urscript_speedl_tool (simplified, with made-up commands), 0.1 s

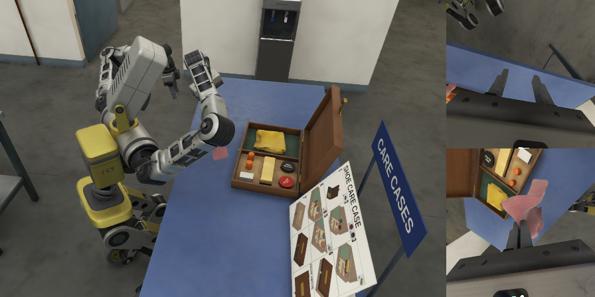R -8 729 1079, 33 92 20, -78 38 -49, 3. L -196 874 1368, 20 98 -1, 4 0 100, 50. Base. Camera 1037, 2 66 75, 100 -3 0

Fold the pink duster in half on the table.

right: speedl(in_tool([0.007, 0.002, 0.000, 0.00, 0.00, 0.00]), a=5)
right: rq_move(255)
left: speedl(in_tool([0.000, 0.000, 0.000, 0.00, 0.00, 0.00]), a=5)
left: rq_move(139)
set_base([0.000, 0.000, 0.32])
